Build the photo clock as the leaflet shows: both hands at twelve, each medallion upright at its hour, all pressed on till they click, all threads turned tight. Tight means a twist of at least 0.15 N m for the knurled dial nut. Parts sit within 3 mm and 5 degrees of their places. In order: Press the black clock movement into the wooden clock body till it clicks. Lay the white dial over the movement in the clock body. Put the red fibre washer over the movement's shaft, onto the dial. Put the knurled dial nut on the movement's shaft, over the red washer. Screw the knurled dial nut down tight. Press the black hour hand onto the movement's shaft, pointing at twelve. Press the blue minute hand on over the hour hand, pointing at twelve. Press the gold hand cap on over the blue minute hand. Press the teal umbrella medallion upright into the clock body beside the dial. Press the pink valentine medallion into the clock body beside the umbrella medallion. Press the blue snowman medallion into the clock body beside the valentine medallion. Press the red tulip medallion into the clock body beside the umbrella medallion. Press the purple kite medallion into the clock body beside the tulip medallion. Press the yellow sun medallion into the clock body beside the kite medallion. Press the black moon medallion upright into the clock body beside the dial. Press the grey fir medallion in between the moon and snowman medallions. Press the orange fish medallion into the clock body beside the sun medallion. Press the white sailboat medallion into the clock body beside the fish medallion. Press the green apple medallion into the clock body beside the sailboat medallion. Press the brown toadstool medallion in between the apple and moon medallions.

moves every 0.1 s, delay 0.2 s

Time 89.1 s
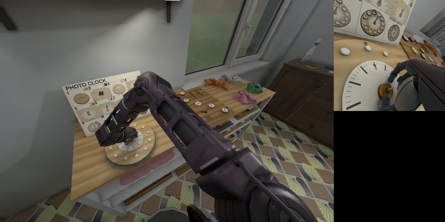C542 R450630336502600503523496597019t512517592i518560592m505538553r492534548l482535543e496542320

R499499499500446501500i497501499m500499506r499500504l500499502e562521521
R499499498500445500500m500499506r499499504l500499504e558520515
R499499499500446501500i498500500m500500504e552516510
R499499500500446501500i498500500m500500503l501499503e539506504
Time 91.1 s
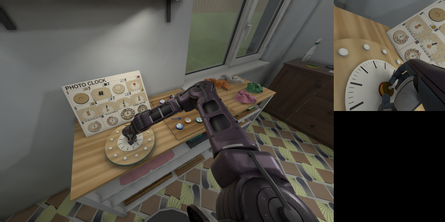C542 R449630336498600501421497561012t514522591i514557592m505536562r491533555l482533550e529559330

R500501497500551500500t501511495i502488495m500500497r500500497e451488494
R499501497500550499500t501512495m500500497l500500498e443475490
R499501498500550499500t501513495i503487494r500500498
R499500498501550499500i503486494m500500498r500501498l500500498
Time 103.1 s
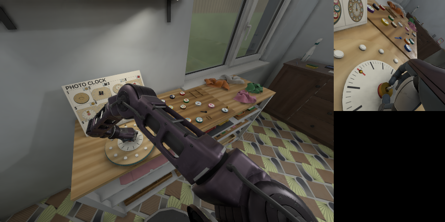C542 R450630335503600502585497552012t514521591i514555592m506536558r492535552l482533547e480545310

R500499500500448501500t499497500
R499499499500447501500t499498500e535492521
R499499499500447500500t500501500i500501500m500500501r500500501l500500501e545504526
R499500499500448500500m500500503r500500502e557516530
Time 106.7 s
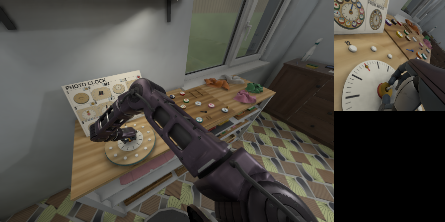C542 R450630335504600502579496562011t513522591i515555592m506536558r492534551l482534546e482545312

Ri501488494
Rt504511496i502488494l501500499
Rt504509497i502490496
R501501500500498500500t501503499i500497499l500501500
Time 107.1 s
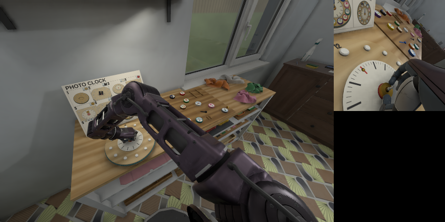C542 R450630335503600502582497557011t512522591i514555592m506536556r492535550l482534546e481546311

R501501500500493500500t500499500i500501500l499500501
R501501500500478499500t499496500i499503500e513497510
R501501500500464499500t499494500i500506500e524498518
R501501501500455500500t500494500i499506500m500500503r500500502l500500501
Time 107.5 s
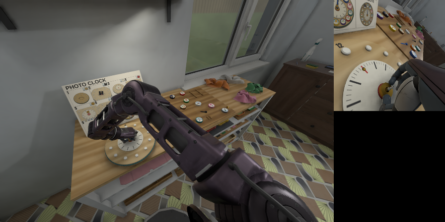C542 R450630335503600502575496566012t512521591i514556592m506536556r492535550l481534546e483545312

R500500500500453501500t501497500m500500504
R499499499500452501500t502501500m500500505l501500501e532493518
R499499498500453500500r500499503l501499503e543507524
R500499500500454500500r500500502l500500501e550512525
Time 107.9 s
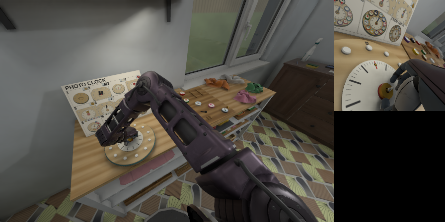C542 R450630336501600503522497597020t513516591i514561592m506536560r492535552l481534547e493541319

R500500500500456500500l500500501e549515521
R500499500500471501500r500500501l500500501
Rr500499502l501499502
hold
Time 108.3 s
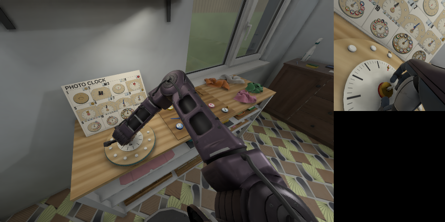C542 R450630335500600503468497595019t514517591i514562592m506536562r492535554l482534549e510546326

R499500499500500500500
hold
hold
R500500499500502500500t501505500i501494500
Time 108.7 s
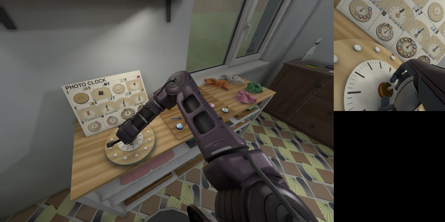C542 R450630336499600503466497594019t514518591i514562592m506536562r492534556l482533550e511546327

R500500499500505500500
R500500499501512500500i501494500
R500499499501519500500t500499500i501495500
R499500498500526500500t500502499i501496498r500500499l500500499
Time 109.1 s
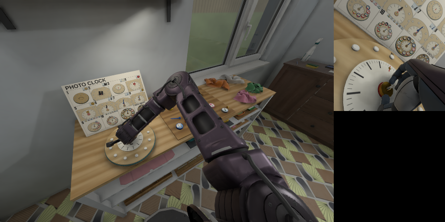C542 R450630336499600503472497596013t514521591i514556592m506536562r492534556l482533550e510547326

R499500498500530500500m500500499r500500498l500500498e475500491
R499500498500532500500t501506498i500496498m500500498e470497488
R499500498500530499500r500500498e471495487
R500500499500521499500i500495499
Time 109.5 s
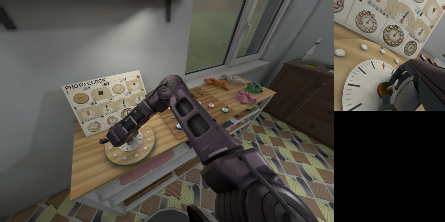C542 R450630335500600503510497599011t513521590i515555591m506536561r492534554l482533549e501548323

Ri501494498m500500499l500501499e490498495
R500501499t503505498i501493497m500500499r499500499
hold
Rt503506498i501492497m500500498r500501499l500500499
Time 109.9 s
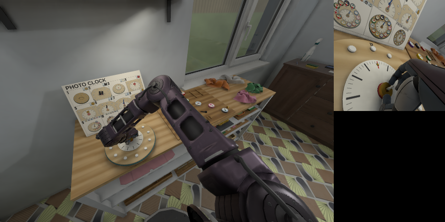C542 R450630335501600503528497596011t513522590i515555592m506536559r492534553l482534548e496547321

R500501499500510500500t503507497i501491496r500501499e491498495
R500501499500529500500e475495485
R500501499500534500500t504508497i502490496r500500499l500500499e471498483
R499501499501522500500t504509496i502489495m500500499r500500499
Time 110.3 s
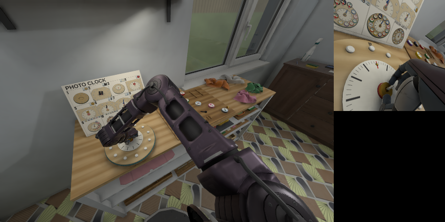C542 R450630335502600503542497591011t512522591i514555592m506536558r492535552l482534547e492546319

hold
R500501500500502500500t506511495i502488494r500500499l501500499
hold
R499501500t506512495i502487494m500501499r500501499
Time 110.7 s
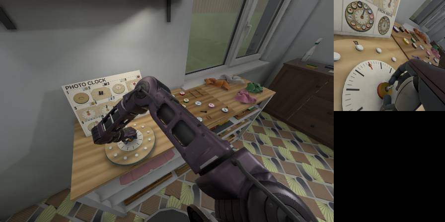C542 R450630335502600503558497581011t511522591i515555592m506536557r492535551l482534546e488546316

R499501500500503500500
R500502500500519500500t506513494i502486493m500501499r500501499l500501499e484500489
R500502500500535500500e472499479
R498501501501530500500t506515493i502485492m500500499r500500499
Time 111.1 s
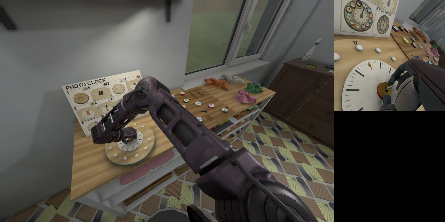C542 R450630335502600502565497576011t512522591i515555592m506537556r492535550l482534545e486546315

hold
R498501502500503500500t508516493i503485492m500500498r500500499l500500499
hold
R499501502t509517491i503484491r500501499
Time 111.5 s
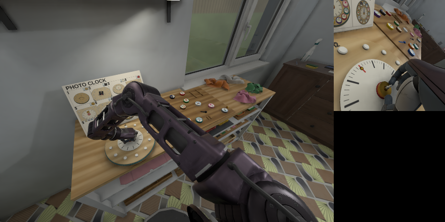C542 R450630335503600502582497556010t510523590i515554592m506538554r492536549l482535544e481546311

Rt505509496i501491496r500500499
R498500503t499500500i499500500m500500501r500500501l500500501
Rt498498500i498502500
R499499502t499495501i499504500r500500501
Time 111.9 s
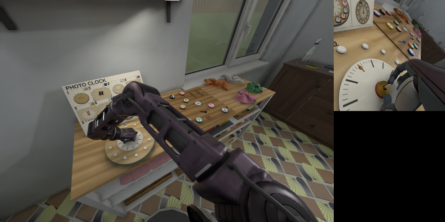C542 R450630335503600502583497556010t510523591i515554592m506538554r492536548l482535544e481546311

R500492501t500491501i498509500m500499502r500500501l500500501e499492498
R500479499500498500500t503494500m500499504r500500502l500500502e501480497
R504470501500496500500m500500505r500497503l501499504
R512469505500494500500t503500499m500500505r500498503
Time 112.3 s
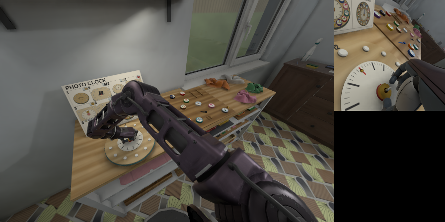C542 R450627335503600502582497557021t510516591i514562592m506537556r492536550l482535545e481542310

R527479513500492500500m500500504r500499504l500499502
R543492521500489500500t501501500l500499502e540481522
R556504528500487500500r500500502e550488526
R563511531500485499500t501500500e559498529
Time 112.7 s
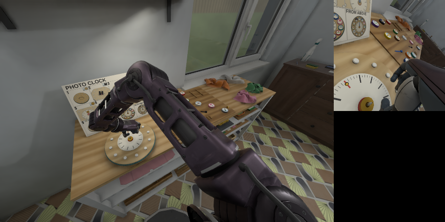C542 R459618340503600502576497565022t512516591i513563592m506537562r492534554l482533549e491532315

R564515532500484499500t501500500e562504526
R563517531500484500500e567510523
R564515531500483500500e575514518
R564510531500482500500e583517511
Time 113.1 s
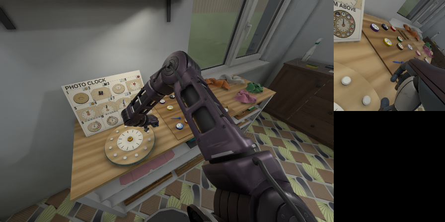C542 R483624353502600502560497580021t513516591i513563592m506537562r492534555l482533550e515533325

R565505532501482500500e586517502
R565502532501482500500e589521492
R565500532501482500500e589527482
R566500532500482500500e583532474
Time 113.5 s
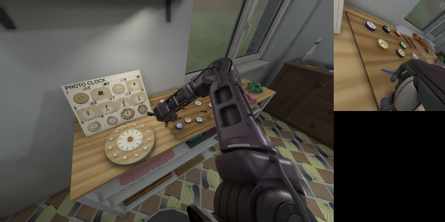C542 R508627365501600503539497592021t514516591i513563592m506537562r492533555l482533550e547539326

R567501533501482500500e571532469
R566501533501482500500e557528468
R567501534501482500500
R566502533500482500500
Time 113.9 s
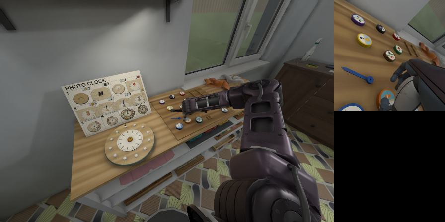C542 R536628380500600503512497599021t514516591i513563592m506537562r492533555l482533550e575551316

R561502531500483500500
R553502527501485500500
R546501524501487500500
R538501520501489500500
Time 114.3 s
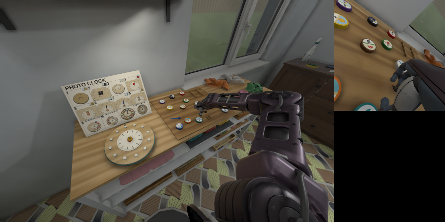C542 R557629390500600502493498600021t514516591i513563592m506537562r492533555l482533550e582554311

R529500516501491500500
R516500509e497517500
R506500504
hold
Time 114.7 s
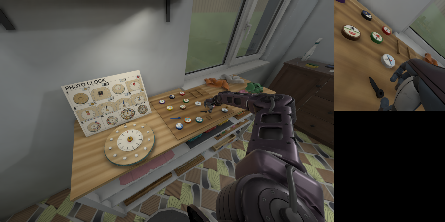C542 R569629397499600503481497598021t514516591i513563592m506537562r492533555l482533550e580559312

hold
hold
hold
hold
R497498498
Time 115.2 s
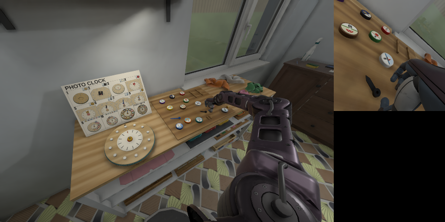C542 R570630397499600503481497598021t514516591i513563592m506537562r492533555l482533550e580560312

hold
hold
hold
R497508498t500504500i500496500
R495517498t500504499i500496499
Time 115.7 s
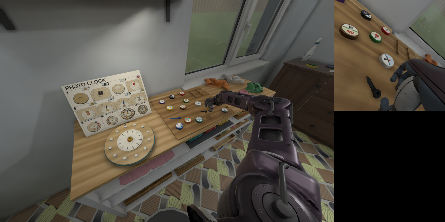C542 R569629397499600503481497598021t514516591i513563592m506537562r492533555l482533550e580560312

R495520498t501512496i502488495m500500498r500501498l500500499
R497516498t500502499i500496498m499500500r499500500l501500500
R499509498t501509498i502490497m500500499r500500499l500500499
Rt500496502i499505503m500500502r500500501l500500501
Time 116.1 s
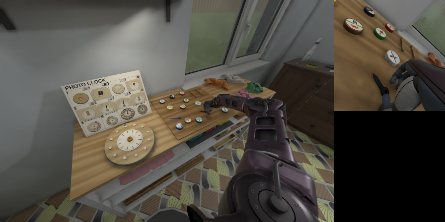C542 R568636397499600503481497598008t514524588i515554589m505537561r492534554l482533549e578563313

Rt500494503r500500501
Rt500491504
Rt500492504
Rt501501502i501495500
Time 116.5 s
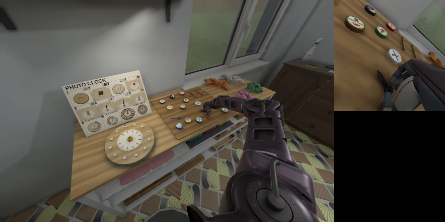C542 R568637397499600503481497598013t514522590i514558592m505537563r492534555l482533550e577563314

Rt501503500
Rt501504500
R499500499501500500500t500504500i500495500
R499500499i500495500
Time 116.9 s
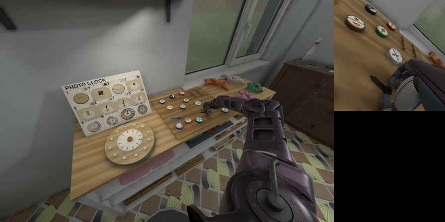C542 R568637397499600503481497598010t515523591i515554592m505537563r492534555l482533550e577563314

Ri500495500
Rt500498500i500499500
Rt500502498i500497498m500500499r500500499l500500499
Rt501505497i501494496m500500497r500500497l501500498
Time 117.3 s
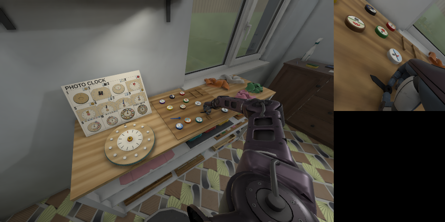C542 R568637397499600503481496598006t514524591i515550592m505537563r492534555l482533550e578563314

Rt501508497i502493496
R499498499t501506498i501494497m500500497l501500498
R499495499t500508498i501492497m500500497r500500498l501500498
R499490499r500500498
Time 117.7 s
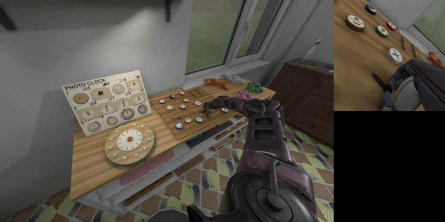C542 R568637397499600503481497598005t515526590i516550591m506537560r492534553l483533548e577563313

R499481499m500500497r500500498l500500498
R499472498
R499463498t501508496i502491495m500500497r500500498l500500498
R499458498
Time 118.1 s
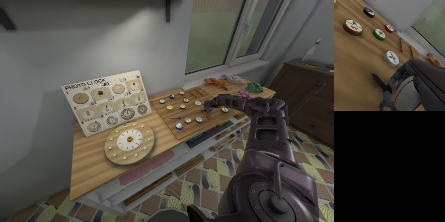C542 R568631397499600503481496598004t515526590i515549592m506537556r492533551l482533546e580560312

R499460499
R499468499m500501498r500501498l500501499
R499481499
hold
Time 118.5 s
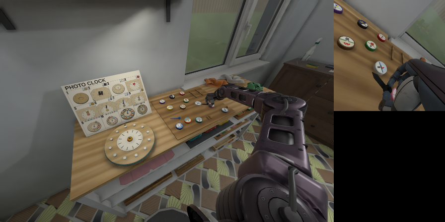C542 R568616397499600504481496598004t515526590i516549592m506537554r492534549l482533544e584556309

hold
hold
Rt500508497r500501499l500501499 B500504500
B499517502
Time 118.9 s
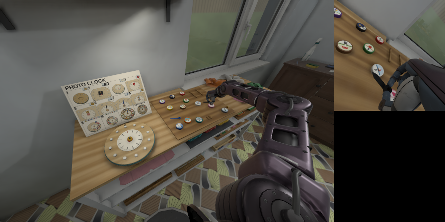C542 R568614397499600503481497598005t515526590i516549592m506538553r492534548l482534544e584555308

B498531503
B498538504
B499532503
B499517502
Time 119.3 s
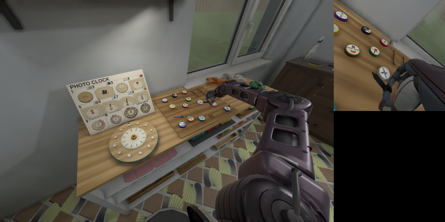C542 R568614396499600503481496598005t515526590i516549592m506538553r492535547l482535543e584555308

hold
hold
hold
hold
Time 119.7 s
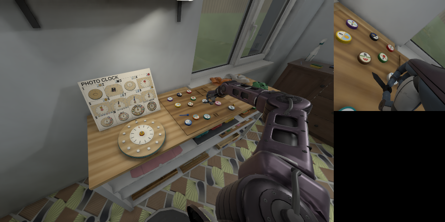C542 R568615397499600503481497598005t515526590i516549592m506538553r492535547l482535543e583555308

hold
hold
hold
hold
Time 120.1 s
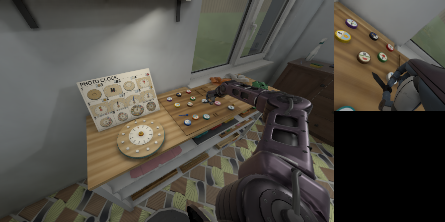C542 R568614397499600503481496598005t515526590i516549592m506538553r492535547l482535543e584555308

hold
R488498493500503500500
R475499487500507500500
R458499478500512500500
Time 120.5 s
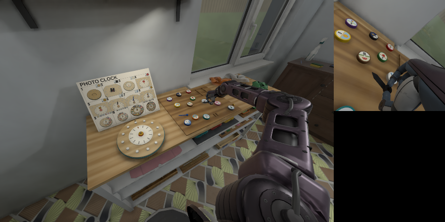C542 R567614396499600503482497598005t515526590i516549592m506538553r492535547l482535543e584555308

R445499472500515500500
R438498468500517500500
R435499468501518500500
R435500468500519500500e477497520
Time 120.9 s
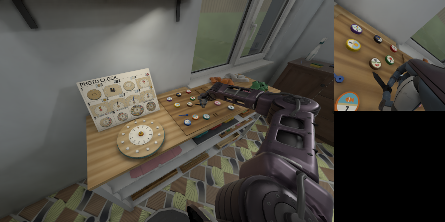C542 R548614386500600503500497600005t515526590i516549592m506538553r492535547l482535543e585554307

R434502468500519500500e467495527
R434502468500519500500e458495531
R434504467500518500500e448490532
R433505466499518501500e432477533
